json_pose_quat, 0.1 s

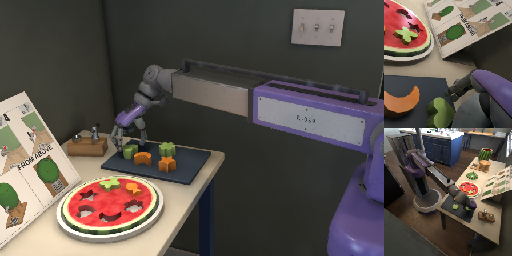R 821 -35 53, 0 0 -100, 54 84 0, 60, tips 15 10 122, 24 85 123, 6 85 123, -8 31 79, -18 33 70. Base. Camera 40 841 638, 48 -77 -42, -85 -52 -2
{"arm": {"position": [0.821, -0.035, 0.053], "rotation": [0.002, -0.281, -0.960, 0.001], "gripper": 0.060, "thumb": [0.015, 0.010, 0.122], "index": [0.024, 0.085, 0.123], "middle": [0.006, 0.085, 0.123], "ring": [-0.008, 0.031, 0.079], "little": [-0.018, 0.033, 0.070]}, "base": [0.000, 0.000, 0.000]}

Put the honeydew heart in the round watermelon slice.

{"arm": {"position": [0.821, -0.036, 0.045], "gripper": 0.058, "thumb": [0.015, 0.013, 0.122], "index": [0.024, 0.086, 0.123], "middle": [0.006, 0.083, 0.123], "ring": [-0.008, 0.031, 0.078], "little": [-0.018, 0.033, 0.071]}}
